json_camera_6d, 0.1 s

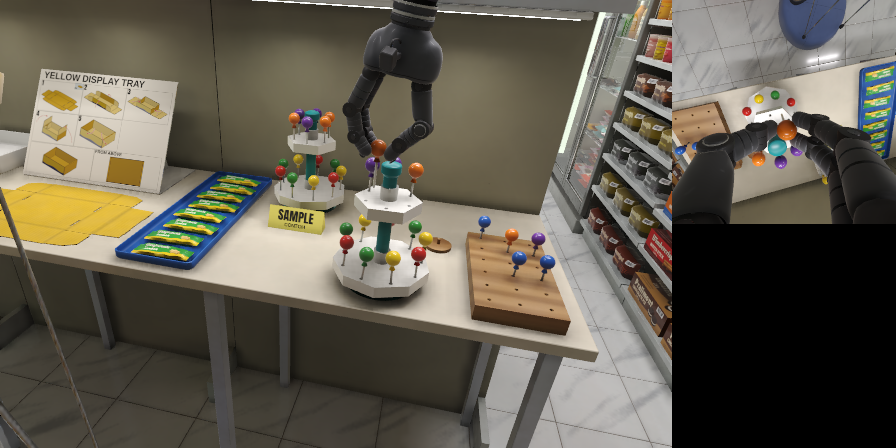R 71 -123 692, -17 83 52, -87 -38 31, 15, tips 0 -19 176, 15 19 178, -15 19 177. Base. Camera 464, 5 -88 -46
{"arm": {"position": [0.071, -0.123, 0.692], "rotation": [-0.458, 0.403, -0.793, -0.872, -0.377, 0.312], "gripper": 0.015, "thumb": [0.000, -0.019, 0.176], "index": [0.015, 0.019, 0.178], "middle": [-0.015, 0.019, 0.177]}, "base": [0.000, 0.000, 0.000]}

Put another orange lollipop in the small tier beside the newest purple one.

{"arm": {"position": [0.051, -0.129, 0.704], "rotation": [-0.465, 0.395, -0.792, -0.866, -0.387, 0.316], "gripper": 0.001, "thumb": [0.000, -0.008, 0.172], "index": [0.015, 0.011, 0.175], "middle": [-0.015, 0.010, 0.174]}, "base": [0.000, 0.000, 0.000]}
